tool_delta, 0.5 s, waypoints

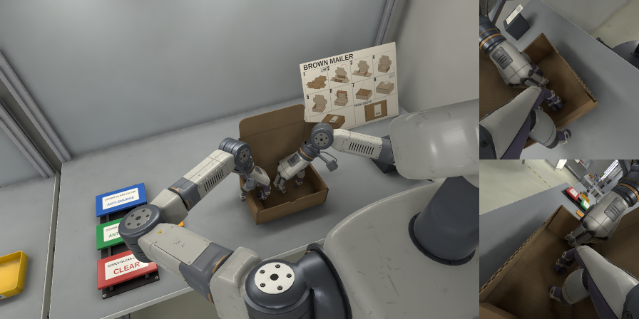R 130 851 645, 1 100 1, -95 2 -33, 29, tips 17 23 124, 24 66 124, 6 68 125, -10 41 65, -21 40 59. L -2 825 588, -28 95 -10, -90 -30 -31, 47, tips 15 -16 125, 24 -78 125, 6 -78 126, -10 -40 66, -21 -39 59. Base. Camera 868, -4 74 68, 100 5 0

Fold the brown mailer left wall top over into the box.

R502499520499501500501t499502500i500503501m500502501l500500500 L497500508499500500495t500495500i500505500m500502500l501500500 B500500500
